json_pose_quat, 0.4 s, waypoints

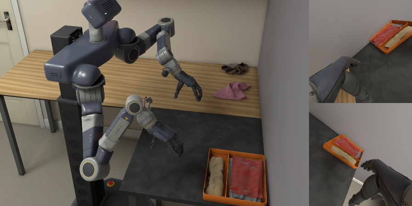R 408 -239 214, 3 0 -100, 100 4 3, 96, tips 15 -13 123, 21 106 124, 4 106 125, -12 107 121, -28 102 104. L 406 172 213, 4 0 -100, -100 0 -4, 96, tips 15 12 123, 21 -105 125, 4 -106 126, -13 -107 122, -28 -104 102. Base. Camera 689 -1295 1129, -25 81 -54, 96 29 -1
{"right": {"position": [0.408, -0.239, 0.214], "rotation": [0.012, 0.693, 0.721, 0.011], "gripper": 0.096, "thumb": [0.015, -0.013, 0.123], "index": [0.021, 0.106, 0.124], "middle": [0.004, 0.106, 0.125], "ring": [-0.012, 0.107, 0.121], "little": [-0.028, 0.102, 0.104]}, "left": {"position": [0.406, 0.172, 0.213], "rotation": [0.014, -0.708, 0.706, -0.013], "gripper": 0.096, "thumb": [0.015, 0.012, 0.123], "index": [0.021, -0.105, 0.125], "middle": [0.004, -0.106, 0.126], "ring": [-0.013, -0.107, 0.122], "little": [-0.028, -0.104, 0.102]}, "base": [0.000, 0.000, 0.000]}

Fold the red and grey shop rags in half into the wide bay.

{"right": {"position": [0.410, -0.239, 0.213], "index": [0.021, 0.106, 0.125], "middle": [0.004, 0.107, 0.126], "ring": [-0.012, 0.106, 0.122], "little": [-0.028, 0.104, 0.102]}, "left": {"position": [0.407, 0.172, 0.213], "thumb": [0.015, 0.013, 0.123], "middle": [0.004, -0.106, 0.125], "ring": [-0.013, -0.106, 0.122]}}
